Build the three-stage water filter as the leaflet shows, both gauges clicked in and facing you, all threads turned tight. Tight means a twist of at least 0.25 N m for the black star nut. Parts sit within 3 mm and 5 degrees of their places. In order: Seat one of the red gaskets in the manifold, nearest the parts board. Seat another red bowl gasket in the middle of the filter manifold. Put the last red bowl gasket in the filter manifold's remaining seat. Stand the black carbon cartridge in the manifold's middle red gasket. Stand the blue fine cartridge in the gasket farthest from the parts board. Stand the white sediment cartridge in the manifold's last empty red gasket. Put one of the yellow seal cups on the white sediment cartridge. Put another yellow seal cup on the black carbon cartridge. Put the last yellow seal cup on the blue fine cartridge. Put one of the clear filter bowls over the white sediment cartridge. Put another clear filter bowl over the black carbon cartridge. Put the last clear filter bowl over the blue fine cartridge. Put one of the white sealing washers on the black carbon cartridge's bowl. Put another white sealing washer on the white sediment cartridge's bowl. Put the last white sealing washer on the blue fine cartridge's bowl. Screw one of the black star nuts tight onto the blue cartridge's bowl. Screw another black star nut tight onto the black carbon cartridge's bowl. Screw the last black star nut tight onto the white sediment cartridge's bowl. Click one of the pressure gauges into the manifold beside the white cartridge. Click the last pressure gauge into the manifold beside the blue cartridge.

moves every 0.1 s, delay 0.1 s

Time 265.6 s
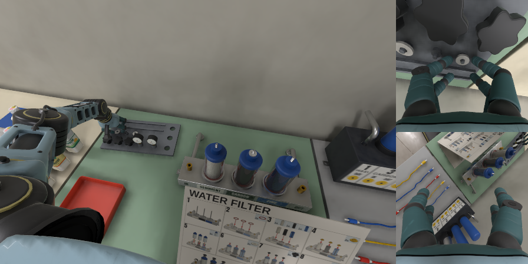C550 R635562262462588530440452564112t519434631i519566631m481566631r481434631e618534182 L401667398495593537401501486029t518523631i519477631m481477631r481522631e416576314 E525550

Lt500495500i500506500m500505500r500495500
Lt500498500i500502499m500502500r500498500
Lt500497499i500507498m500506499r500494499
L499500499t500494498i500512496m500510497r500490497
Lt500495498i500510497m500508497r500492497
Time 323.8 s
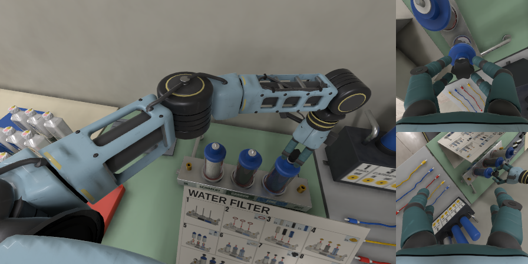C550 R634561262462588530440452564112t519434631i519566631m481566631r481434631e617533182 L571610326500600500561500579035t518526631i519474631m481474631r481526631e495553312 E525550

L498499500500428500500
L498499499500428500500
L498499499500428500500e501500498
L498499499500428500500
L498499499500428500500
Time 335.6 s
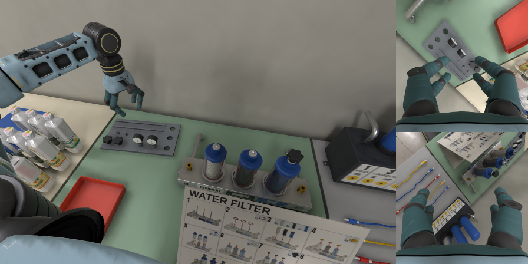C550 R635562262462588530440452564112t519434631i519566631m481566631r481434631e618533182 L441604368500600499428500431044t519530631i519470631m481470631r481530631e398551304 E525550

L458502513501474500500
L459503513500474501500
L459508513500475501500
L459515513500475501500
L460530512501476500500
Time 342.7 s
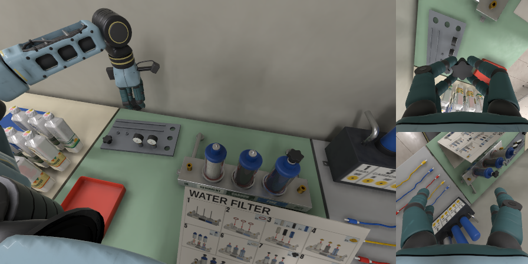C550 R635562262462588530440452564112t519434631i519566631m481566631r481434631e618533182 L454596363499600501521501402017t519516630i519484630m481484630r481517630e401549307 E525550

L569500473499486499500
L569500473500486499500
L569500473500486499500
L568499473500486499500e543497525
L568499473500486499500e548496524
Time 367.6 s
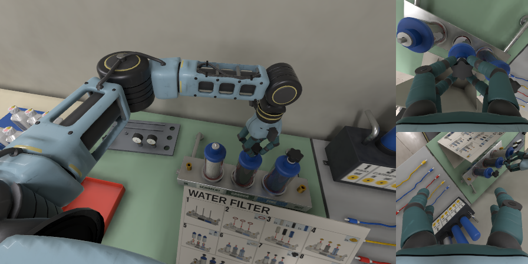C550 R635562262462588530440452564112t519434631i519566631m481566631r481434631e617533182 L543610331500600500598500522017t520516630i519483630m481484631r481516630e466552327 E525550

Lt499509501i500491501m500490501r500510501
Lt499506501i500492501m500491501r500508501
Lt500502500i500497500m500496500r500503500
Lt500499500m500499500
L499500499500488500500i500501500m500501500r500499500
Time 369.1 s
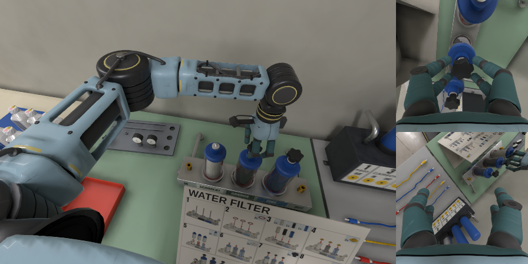C550 R635562262462588530440452564112t519434631i519566631m481566631r481434631e617533182 L543610331500600501487499599035t519526631i519474631m481474631r481526631e466551327 E525550

L498499500500429499500
L498499499500429499500
L498499499500428499500
L499500499500428500500e503500499
L499500500500428500500
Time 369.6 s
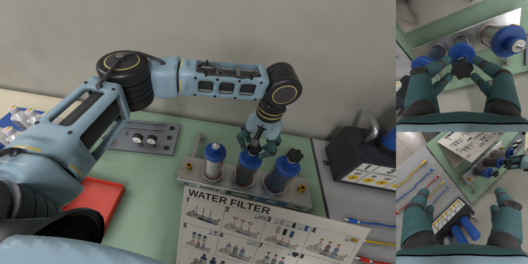C550 R635561262462588530440452564112t519434631i519566631m481566631r481434631e617533182 L543610331500600501410500543035t519526631i519474631m481474631r481526631e466551327 E525550

L499500500500428500500
L498500499500428499500
L498499499500428499500e501501500
L498499499500429499500
L498499499500429499500e502499500
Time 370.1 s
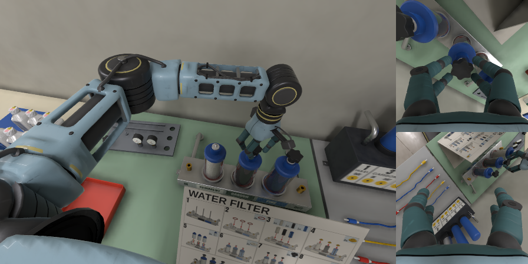C550 R635562262462588530440452564112t519434631i519566631m481566631r481434631e617533181 L543611331500600500411500455035t519526631i519474631m481474631r481526631e467553327 E525550

L498499499500429499500
L499500499500428500500e501498500
L499500500500428500500
L499500500500428500500
L498499500500428500500
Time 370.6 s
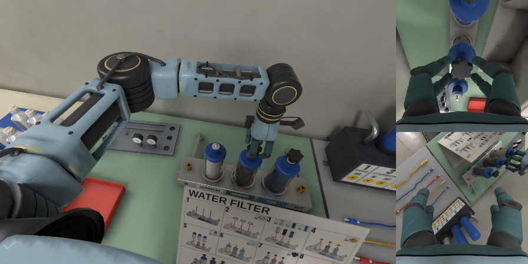C550 R635562262462588530440452564112t519434631i519566631m481566631r481434631e617533182 L543610331500600500500500400035t519526631i519474631m481474631r481526631e467552327 E525550

L498499499500440499500
L498499499500462499500
hold
L499499499500494500500
Lt500489500i500512500m500512500r500488500
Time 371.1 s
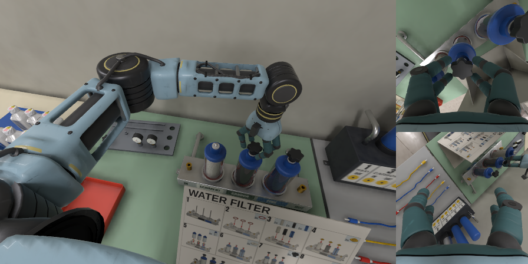C550 R635561262462588530440452564112t519434631i519566631m481566631r481434631e617533182 L543610331500600500567500426035t519526631i519474631m481474631r481526631e466552327 E525550

Lt500497499i500505499m500504499r500496499
Lt500493498i500511497m500511497r500489497
Lt500491496i500515494m500515494r500485494
Lt500492498i500512496m500512496r500489496
Lt500493498i500512496m500511497r500490497
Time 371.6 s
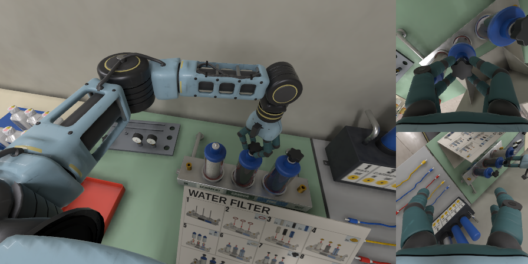C550 R635561262462588530440452564112t519434631i519566631m481566631r481434631e617533182 L543610331500600500568500427021t519519630i519482630m481482630r481517630e466552327 E525550

L498499499500512500500r500490497e501495500
L498499499500534500500
L498499499500555500500
L498499499500567500500
L499499499500571500500t499492498i500513496m500512496r500488496e501498500
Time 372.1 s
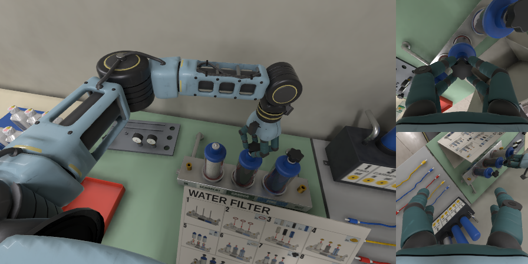C550 R635561262462588530440452564112t519434631i519566631m481566631r481434631e617533181 L543610331500600500552500415019t519518630i519483630m481483630r481517630e466551327 E525550

L499499499500572500500i500515495m500514495r500487495
L498499499500573500500t499490497i500517494m500516494r500485494
L498499499500573500500
L498499499500573500500i500516493e501499500
L498499499500573500500
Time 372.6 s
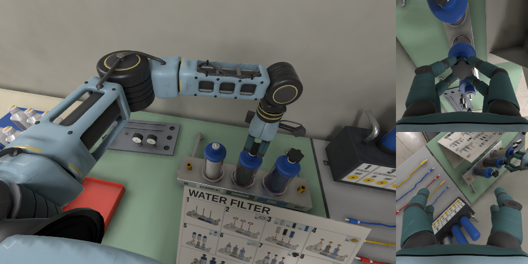C550 R635561262462588530440452564112t519434631i519566631m481566631r481434631e617533181 L543610331500600500448500415018t519517630i519483630m481483630r481516630e467551327 E525550

L498499499500573500500
L498499499500573500500
L498499499500573500500e502498500
L498499499500573500500
L498499499500573500500
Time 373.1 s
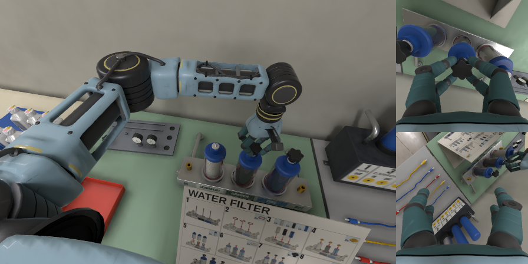C550 R635561262462588530440452564112t519434631i519566631m481566631r481434631e617533181 L543610331500600500400500500018t519517630i519483630m481483630r481516630e466552327 E525550

L498499499500573500500
L498498499500573500500e502498500
L498498499500574500500
L498498499500574500500
L498498499500573500500
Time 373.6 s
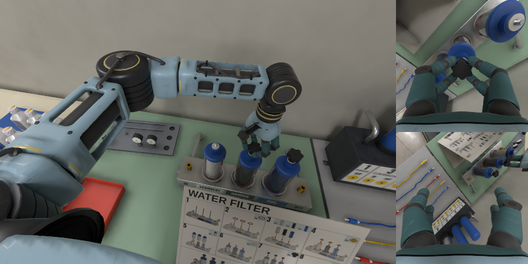C550 R635562262462588530440452564112t519434631i519566631m481566631r481434631e617533181 L543610331500600500439500579018t519517630i519483630m481483630r481516630e466551327 E525550

L498498499501573500500t500495498i500510496m500509496r500491496e502498500
L498498499501573500500t500493498i500512496m500511496r500489496
L498498499501562500500t499492497i500514494m500513495r500487495
L498498500500540500500t499491496i500516493m500515494r500485494
hold
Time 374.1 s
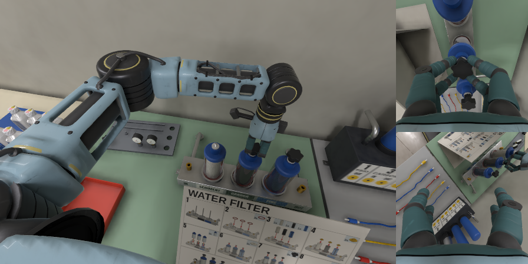C550 R634562262462588530440452564112t519434631i519566631m481566631r481434631e617533181 L543610331500600500543500590017t520517630i519483630m481484630r481516630e466551327 E525550

hold
hold
hold
L497498500500501500500t498492497m500513494r500486494
L497498500500500500500t498496499i500510496m500508497r500491497
Lt498504501i500499500m500497500r500502500
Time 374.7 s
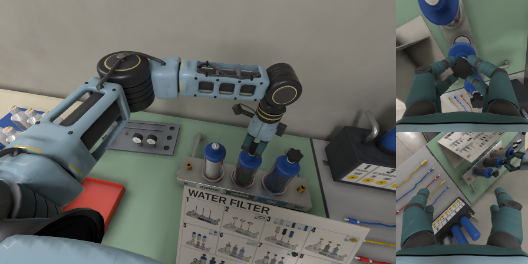C550 R634562262462588530440452564112t519434631i519566631m481566631r481434631e617533182 L543610331500600500556500583017t521516629i519483630m481485630r481515630e466552327 E525550

L498498500500500500500t498509501i500492501m500490501r500510501
Lt498510501i500491501m500488501r500511501
Lt498510501i500491501m500487501r500511501
L497499500t498505501i500495500m500490501r500505501
Lt499501500i500498500m500497500r500501500
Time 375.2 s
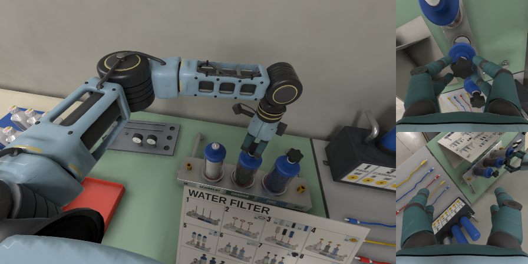C550 R634562262462588530440452564112t519434631i519566631m481566631r481434631e617533182 L543610331500600500556500583036t519527631i519474631m481474631r481526631e467551327 E525550

Lt499499500m500501500r500499500
Li500501500
Lt500499500
hold
hold
L498495500
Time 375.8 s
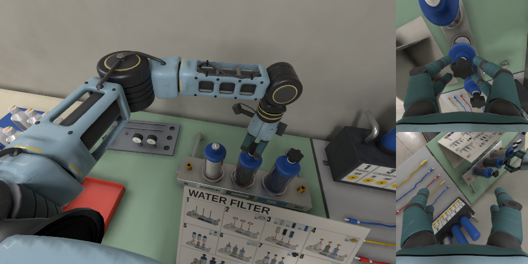C550 R635562262462588530440452564112t519434631i519566631m481566631r481434631e617533182 L543610331500600500556500583036t518526631i519474631m481473631r481526631e467551327 E525550

L498488500t500504500i500496500m500497500r500504500
L499480499
L499474499t500503500
L499473499
L499476499
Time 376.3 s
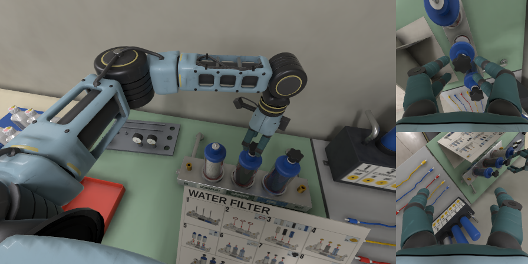C550 R635562262462588530440452564112t519434631i519566631m481566631r481434631e617533182 L543604331500600500556500583043t518530631i519471631m481471631r481530631e466549327 E525550

L498484499
hold
hold
hold
hold
B501502505
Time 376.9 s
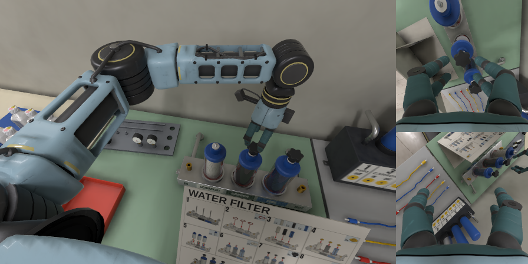C550 R635562262462588530440452564112t519434631i519566631m481566631r481434631e617533182 L543599331500600500556500583043t518530631i519470631m481471631r481530631e467547327 E525550

B505508518
B510516537
B513522551
B514525557
B514524552
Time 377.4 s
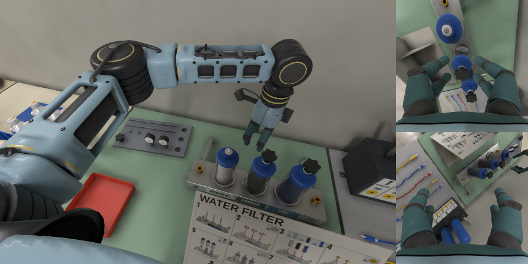C550 R634562263462587530440452564112t519434631i519566631m481566631r481434631e616534184 L542599332499600500556500583043t518530631i519470631m481471631r481530631e465547329 E525550

B511518540
B505509521
hold
hold
hold
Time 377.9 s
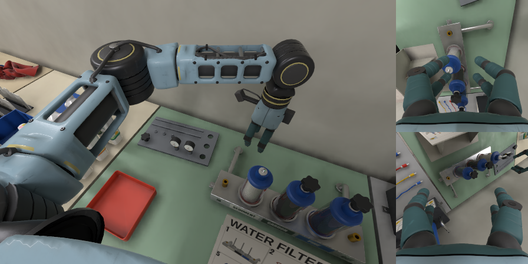C551 R635561261463588529440453564112t519434631i519566631m481566631r481434631e618533179 L544599330500600500556500583043t518530631i519470631m481471631r481530631e468547325 E525550

hold
hold
L496500503
hold
hold
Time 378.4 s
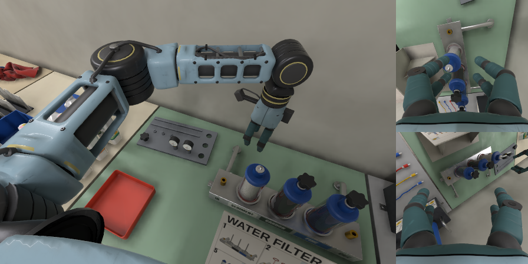C550 R634562262462588530440452564112t519434631i519566631m481566631r481434631e617533181 L543599331500600500556500583043t518530631i519470631m481471631r481530631e467547326 E525550

hold
hold
hold
hold
hold
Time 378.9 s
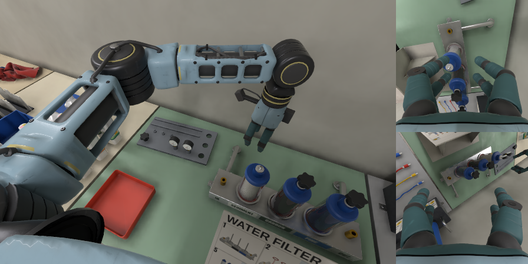C550 R635562262462588530440452564112t519434631i519566631m481566631r481434631e617533182 L543599331500600500556500583043t518530631i519470631m481471631r481530631e466547327 E525550

E490503
E471509
E456513
E457513
hold
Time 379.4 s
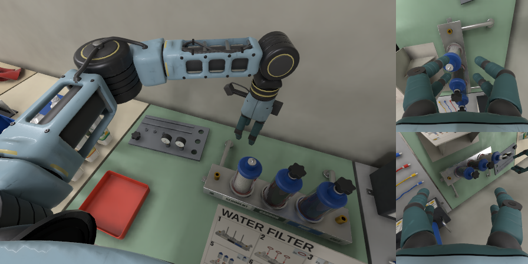C551 R633561270460588527436452560112t519434631i519566631m481566631r481434631e620533189 L537598334500600500551500586043t518530631i519470631m481471631r481530631e461547325 E521551

hold
hold
hold
hold
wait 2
L491499501500497500500
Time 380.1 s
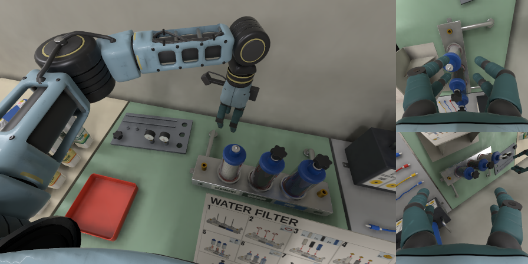C554 R627561286457588522429452552112t519434631i519566631m481566631r481434631e624532204 L524598338500600500540500592043t518530631i519470631m481471631r481530631e450546319 E514553

L481499504500494500500
L467500509500489500500
L454500513500485500500
L443500516500482500500
L436500518500479500500e448500493
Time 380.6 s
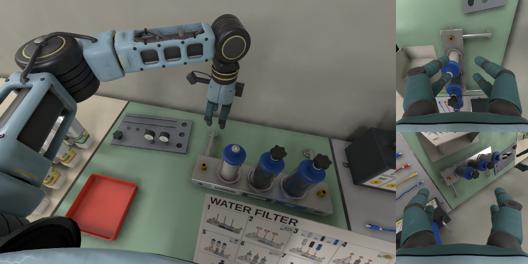C554 R627561286457588522429452552112t519434631i519566631m481566631r481434631e624532204 L514598341500600500528500596043t518530631i519470631m481471631r481530631e442546319 E514553

L433500519500478500500e446500489
L431499519500477500500e448500486
L431499519500477500500e451499483
L431500520500477501500
L431500520499477501500
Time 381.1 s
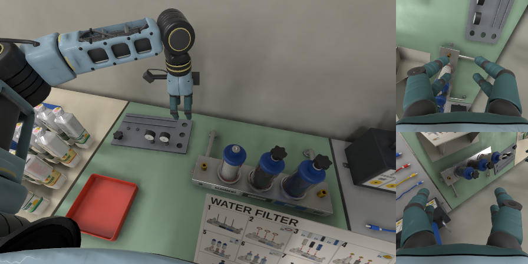C554 R627561286457588522429452552112t519434631i519566631m481566631r481434631e625532204 L490598348501600500500500600043t518530631i519470631m481471631r481530631e420547314 E514553

L431499520500477501500
L431500520500477500500
L430500520500477500500
L430500520500477500500
L431500520500477501500e477500481
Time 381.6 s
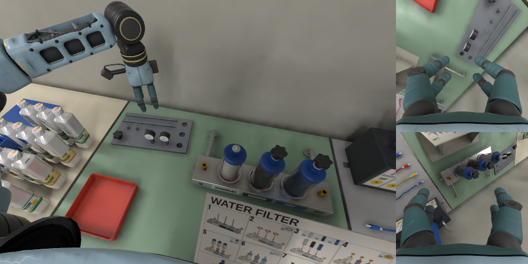C554 R627560286457588522429452552112t519434631i519566631m481566631r481434631e625532205 L459597357501600500465500594043t518530631i519470631m481471631r481530631e404547305 E514553

L431500520500477501500e480497481
L432500520500477501500
L432504519500477501500
L434509519500477500500
L438522517501479500500
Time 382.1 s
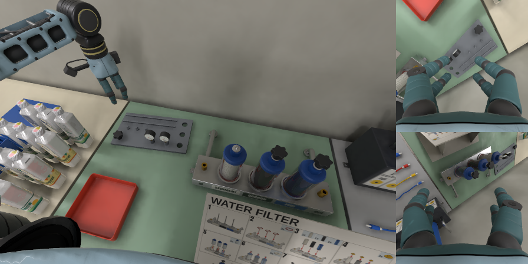C554 R627560286457588522429452552112t519434631i519566631m481566631r481434631e625532205 L432598365501600499437501578043t518530631i519470631m481471631r481530631e396547298 E514553

L445535516501481501500
L456548512501485501500
L467558509500489501500
L480565505501493501500
L489569503
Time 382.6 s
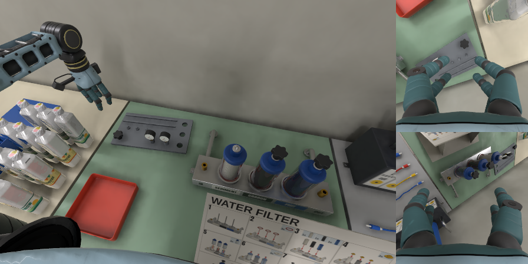C554 R627560286457588522429452552112t519434631i519566631m481566631r481434631e625532205 L412615371501600499421501561043t518530631i519470631m481471631r481530631e395552296 E514553

L495570501e511519509
L499570500
L501567499
L502562498
L502549498
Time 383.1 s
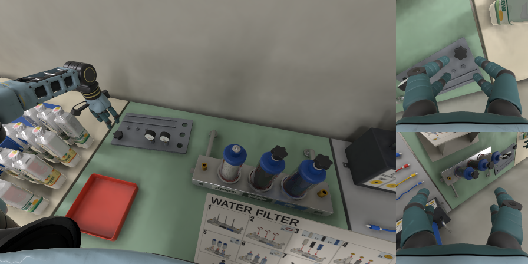C554 R627561286457588522429452552112t519434631i519566631m481566631r481434631e625532204 L410643371500600500419500559043t518530631i519470631m481471631r481530631e399560300 E514553

L502536499
L501521499
L501510499
L501503499500500500500
hold
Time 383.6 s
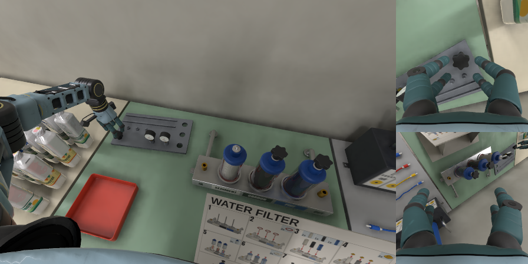C554 R627560286457588522429452552112t519434631i519566631m481566631r481434631e625532204 L410655371500600500420500559043t518530631i519470631m481471631r481530631e404566302 E514553

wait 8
L500500499
hold
hold
L501505499500501500500
L502512499
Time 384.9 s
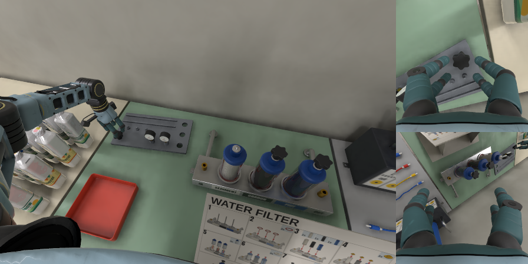C554 R627560286457588522429452552112t519434631i519566631m481566631r481434631e625532204 L411655371500600500420500559043t518530631i519470631m481471631r481530631e404567302 E514553

L502518498500502500500
L501520498
L500518499
L500515499
L499509499
